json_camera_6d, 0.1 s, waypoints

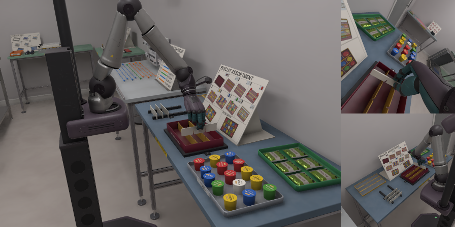R 121 54 1353, 7 94 34, 30 31 -90, 0, tips 15 40 124, 24 52 126, 6 53 125, -10 43 56, -22 42 51. Base. Camera 1460, -7 -94 -34
{"arm": {"position": [0.121, 0.054, 1.353], "rotation": [0.951, -0.168, 0.260, 0.301, 0.309, -0.902], "gripper": 0.000, "thumb": [0.015, 0.040, 0.124], "index": [0.024, 0.052, 0.126], "middle": [0.006, 0.053, 0.125], "ring": [-0.010, 0.043, 0.056], "little": [-0.022, 0.042, 0.051]}, "base": [0.000, 0.000, 0.000]}

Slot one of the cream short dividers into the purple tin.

{"arm": {"position": [0.122, 0.057, 1.353], "rotation": [0.952, -0.168, 0.257, 0.299, 0.307, -0.904], "gripper": 0.000, "thumb": [0.017, 0.056, 0.117], "index": [0.021, 0.043, 0.122], "middle": [0.005, 0.046, 0.121], "ring": [-0.010, 0.042, 0.056], "little": [-0.022, 0.041, 0.051]}, "base": [0.000, 0.000, -0.001]}
